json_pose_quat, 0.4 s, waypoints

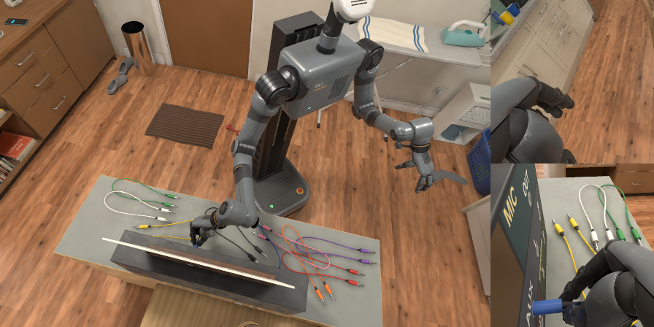R 323 -661 105, 38 -40 -84, -90 -39 -22, 0, tips 13 42 122, 24 55 126, 6 45 64, -14 42 57. L 521 191 165, 0 0 -100, -100 0 0, 96, tips 17 13 122, 29 -106 123, 6 -107 125, -18 -107 121. Base. Camera 609 -680 1076, -43 30 -85, 50 86 5
{"right": {"position": [0.323, -0.661, 0.105], "rotation": [0.057, 0.784, -0.551, 0.280], "gripper": 0.000, "thumb": [0.013, 0.042, 0.122], "index": [0.024, 0.055, 0.126], "middle": [0.006, 0.045, 0.064], "ring": [-0.014, 0.042, 0.057]}, "left": {"position": [0.521, 0.191, 0.165], "rotation": [0.000, -0.707, 0.707, -0.002], "gripper": 0.096, "thumb": [0.017, 0.013, 0.122], "index": [0.029, -0.106, 0.123], "middle": [0.006, -0.107, 0.125], "ring": [-0.018, -0.107, 0.121]}, "base": [0.000, 0.000, 0.000]}

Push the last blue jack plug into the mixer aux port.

{"right": {"position": [0.325, -0.660, 0.105], "rotation": [0.055, 0.787, -0.545, 0.284], "thumb": [0.019, 0.051, 0.118], "index": [0.023, 0.040, 0.119], "middle": [0.006, 0.044, 0.066], "ring": [-0.014, 0.042, 0.059]}, "left": {"position": [0.523, 0.187, 0.164], "rotation": [0.000, -0.707, 0.707, 0.000]}, "base": [0.000, 0.000, 0.001]}
